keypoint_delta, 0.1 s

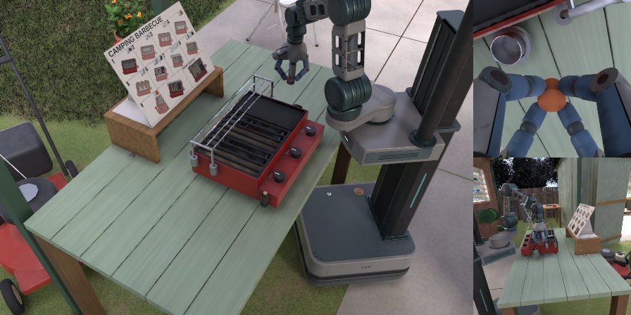R 205 982 1390, 0 100 1, 9 -1 100, 26, tips 0 -23 156, 22 0 157, 0 22 157, -22 0 157. Base. Camera 1167, -1 72 69, 100 1 0

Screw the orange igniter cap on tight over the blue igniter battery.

R492495453512499513490500482t500512495i478500489m500479489r522500489 B500500500
